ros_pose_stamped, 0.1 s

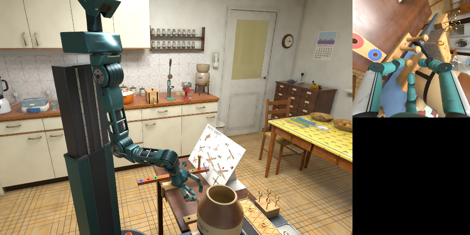R 481 80 926, 63 22 -74, 73 -48 48, 35, tips 0 -26 153, 23 13 152, -22 13 153. Base. Camera 785 -685 1599, -44 83 -34, 88 47 0
pose: {position: {x: 0.4814, y: 0.0798, z: 0.9259}, orientation: {x: 0.785, y: 0.504, z: 0.350, w: 0.082}}
gripper: {position: 0.0349}
thumb: {thumb_x: 0.0000, thumb_y: -0.0259, thumb_z: 0.1528}
index: {index_x: 0.0225, index_y: 0.0130, index_z: 0.1524}
middle: {middle_x: -0.0220, middle_y: 0.0127, middle_z: 0.1527}
base: {forward: 0.0000, left: 0.0000, turn_left: 0.000}

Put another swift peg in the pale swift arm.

pose: {position: {x: 0.4951, y: 0.0791, z: 0.9048}, orientation: {x: 0.787, y: 0.502, z: 0.349, w: 0.086}}
thumb: {thumb_x: 0.0000, thumb_y: -0.0260, thumb_z: 0.1528}
index: {index_x: 0.0225, index_y: 0.0134, index_z: 0.1523}
middle: {middle_x: -0.0218, middle_y: 0.0126, middle_z: 0.1519}
